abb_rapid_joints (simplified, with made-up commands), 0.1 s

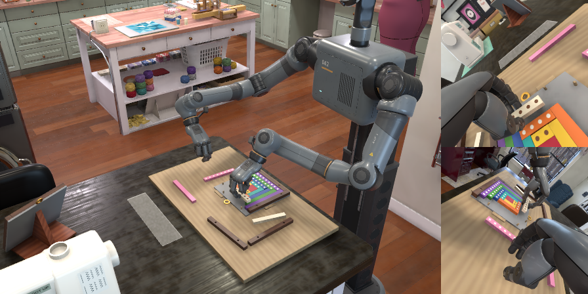R joints 18 44 -11 88 84 -89 -76, 522 -299 74, 0 3 -100, -1 100 3, 23, tips 16 27 124, 25 67 124, 6 67 124, -13 40 67. L joints 27 18 -63 99 -6 -85 77, 506 -32 60, 3 1 -100, -100 -9 -3, 13, tips 17 -31 123, 25 -60 125, 6 -60 124, -14 -42 57. Torso joints 844. Base. Camera 1130 1016 997, -40 -76 -52, -88 48 -2
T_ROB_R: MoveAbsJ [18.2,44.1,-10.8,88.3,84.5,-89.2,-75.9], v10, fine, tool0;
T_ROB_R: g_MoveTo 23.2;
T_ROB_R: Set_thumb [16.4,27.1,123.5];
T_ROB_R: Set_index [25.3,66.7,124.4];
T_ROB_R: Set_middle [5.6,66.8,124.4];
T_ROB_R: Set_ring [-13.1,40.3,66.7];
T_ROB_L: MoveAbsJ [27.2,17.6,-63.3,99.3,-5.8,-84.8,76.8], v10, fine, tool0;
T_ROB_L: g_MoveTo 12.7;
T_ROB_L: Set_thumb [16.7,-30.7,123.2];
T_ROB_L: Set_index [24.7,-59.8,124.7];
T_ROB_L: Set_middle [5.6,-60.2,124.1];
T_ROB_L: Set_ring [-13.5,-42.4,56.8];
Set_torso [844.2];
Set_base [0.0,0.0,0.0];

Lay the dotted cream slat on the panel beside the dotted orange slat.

T_ROB_R: MoveAbsJ [18.1,44.1,-10.8,88.5,84.5,-89.2,-75.7], v10, fine, tool0;
T_ROB_R: g_MoveTo 22.8;
T_ROB_R: Set_thumb [16.5,26.9,123.6];
T_ROB_R: Set_index [25.2,66.7,124.4];
T_ROB_R: Set_middle [5.6,66.9,124.4];
T_ROB_R: Set_ring [-13.2,40.2,66.8];
T_ROB_L: MoveAbsJ [29.5,14.1,-63.3,94.0,-5.7,-83.5,77.8], v300, fine, tool0;
T_ROB_L: g_MoveTo 0.0;
T_ROB_L: Set_thumb [17.6,-39.6,120.5];
T_ROB_L: Set_index [24.7,-55.3,123.6];
T_ROB_L: Set_middle [5.6,-57.3,123.0];
T_ROB_L: Set_ring [-13.3,-41.6,57.3];
